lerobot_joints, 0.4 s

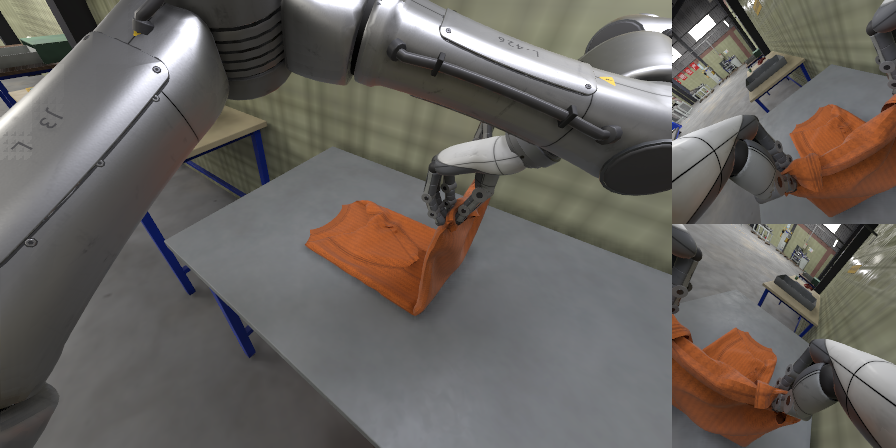R joints 106 84 -97 106 120 -49 -15, 639 -318 1080, 0 0 -100, 64 77 0, 1, tips 17 39 136, 26 54 136, 7 58 136, -12 52 132. L joints 122 8 -81 94 103 -108 157, 480 -186 1080, 0 0 -100, -64 -77 0, 3, tips 16 -34 135, 26 -52 135, 9 -54 136, -11 -52 132. Torso joints 658. Base. Head 0 42. Camera 139 -3 1363, 74 0 -67, 0 -100 0
{"right_j1.pos": 105.8, "right_j2.pos": 84.2, "right_j3.pos": -96.8, "right_j4.pos": 105.9, "right_j5.pos": 120.4, "right_j6.pos": -48.8, "right_j7.pos": -15.2, "right_grip.pos": 1, "right_thumb_x.pos": 16.5, "right_thumb_y.pos": 39.2, "right_thumb_z.pos": 135.6, "right_index_x.pos": 25.6, "right_index_y.pos": 54.2, "right_index_z.pos": 135.7, "right_middle_x.pos": 6.6, "right_middle_y.pos": 57.9, "right_middle_z.pos": 136.1, "right_ring_x.pos": -11.6, "right_ring_y.pos": 52.4, "right_ring_z.pos": 132.0, "left_j1.pos": 122.4, "left_j2.pos": 8.4, "left_j3.pos": -80.7, "left_j4.pos": 94.4, "left_j5.pos": 103.0, "left_j6.pos": -108.3, "left_j7.pos": 156.8, "left_grip.pos": 3, "left_thumb_x.pos": 15.7, "left_thumb_y.pos": -33.8, "left_thumb_z.pos": 135.2, "left_index_x.pos": 25.9, "left_index_y.pos": -51.6, "left_index_z.pos": 134.9, "left_middle_x.pos": 9.1, "left_middle_y.pos": -53.7, "left_middle_z.pos": 136.1, "left_ring_x.pos": -11.3, "left_ring_y.pos": -52.1, "left_ring_z.pos": 131.9, "t1.pos": 657.9, "forward.pos": 0.0, "left.pos": 0.0, "turn_left.pos": 0.0, "pan.pos": 0.0, "tilt.pos": 42.1}

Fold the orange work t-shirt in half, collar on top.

{"right_j1.pos": 105.7, "right_j2.pos": 84.7, "right_j3.pos": -96.6, "right_j4.pos": 106.0, "right_j5.pos": 120.6, "right_j6.pos": -49.2, "right_j7.pos": -15.5, "right_grip.pos": 0, "right_thumb_x.pos": 22.3, "right_thumb_y.pos": 79.4, "right_thumb_z.pos": 115.8, "right_index_x.pos": 19.4, "right_index_y.pos": 33.0, "right_index_z.pos": 125.2, "right_middle_x.pos": 5.7, "right_middle_y.pos": 45.1, "right_middle_z.pos": 129.2, "right_ring_x.pos": -11.5, "right_ring_y.pos": 52.1, "right_ring_z.pos": 131.5, "left_j1.pos": 122.6, "left_j2.pos": 7.8, "left_j3.pos": -80.5, "left_j4.pos": 93.9, "left_j5.pos": 103.1, "left_j6.pos": -108.4, "left_j7.pos": 156.9, "left_grip.pos": 0, "left_thumb_x.pos": 21.3, "left_thumb_y.pos": -75.6, "left_thumb_z.pos": 116.6, "left_index_x.pos": 18.9, "left_index_y.pos": -32.6, "left_index_z.pos": 125.4, "left_middle_x.pos": 5.4, "left_middle_y.pos": -41.3, "left_middle_z.pos": 129.2, "left_ring_x.pos": -11.3, "left_ring_y.pos": -51.7, "left_ring_z.pos": 131.6, "t1.pos": 657.5, "forward.pos": 3.2, "left.pos": 3.6, "turn_left.pos": 0.0, "pan.pos": 0.0, "tilt.pos": 42.1}
